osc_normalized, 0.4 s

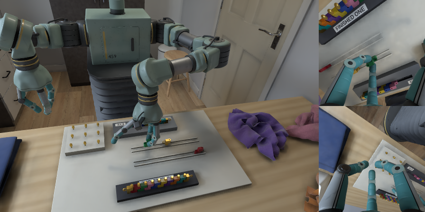R 417 -286 165, 0 0 -100, 1 100 0, 18, tips 0 -17 146, 14 9 146, -14 9 146. L 539 28 70, 19 -2 -98, -2 -100 2, 74, tips 0 111 126, 10 -4 147, -12 -5 147. Base. Camera 987 -84 584, -75 24 -62, 26 96 6

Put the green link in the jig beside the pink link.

[0.000, 0.000, 0.000, 0.000, 0.000, 0.000, 0.74, 0.000, 0.000, 0.000, 0.000, 0.000, 0.000, 0.000, 0.000, 0.000, -0.453, -0.174, -0.006, -0.020, -0.175, 0.001, 0.16, 0.000, 0.000, 0.000, 0.000, 0.000, 0.000, 0.000, 0.000, 0.000, 0.000, 0.000, 0.000]
